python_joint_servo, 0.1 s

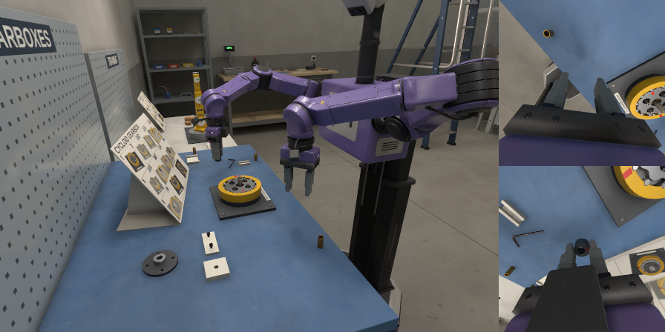R joints 109 26 66 77 81 96 44, 584 -136 106, 0 -1 -100, 46 89 -1, 27. L joints 150 57 33 122 -41 -89 -62, 421 263 132, 0 0 -100, 71 -71 0, 47. Torso joints 719. Base. Camera 728 894 514, -23 -88 -41, -96 27 -3
right.servo_j([1.904, 0.457, 1.159, 1.340, 1.409, 1.681, 0.765])
right.gripper.move(0.027)
left.servo_j([2.611, 1.001, 0.584, 2.133, -0.711, -1.548, -1.089])
left.gripper.move(0.047)
torso.move(0.719)
base.move(0.000, 0.000, 0.000)

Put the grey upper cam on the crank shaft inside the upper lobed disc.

right.servo_j([1.913, 0.300, 1.207, 1.303, 1.439, 1.707, 0.676])
right.gripper.move(0.000)
left.servo_j([2.612, 1.003, 0.584, 2.134, -0.712, -1.548, -1.089])
